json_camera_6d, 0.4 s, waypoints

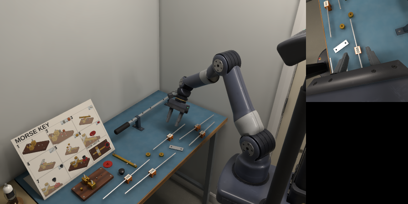R 105 111 1484, -35 93 9, -76 -34 55, 51. Base. Camera 994, -2 -84 -54
{"arm": {"position": [0.105, 0.111, 1.484], "rotation": [-0.544, -0.121, -0.830, -0.763, -0.340, 0.550], "gripper": 0.051}, "base": [0.000, 0.000, 0.000]}

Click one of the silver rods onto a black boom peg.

{"arm": {"position": [0.100, 0.165, 1.502], "rotation": [-0.551, -0.134, -0.824, -0.754, -0.344, 0.560], "gripper": 0.042}, "base": [0.000, 0.000, 0.000]}
